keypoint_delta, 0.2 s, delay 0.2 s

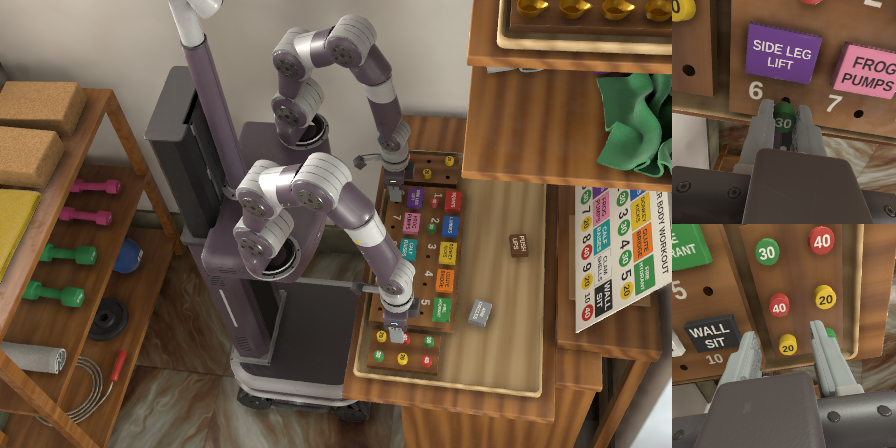R -19 1568 828, -1 100 1, -17 1 -99, 47. L -7 1597 1229, -1 100 0, -17 0 -99, 20. Base. Camera 2443, -8 81 58, 99 10 0

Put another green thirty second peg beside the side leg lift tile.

R500500500 L500502500502500518496500479 B500500500
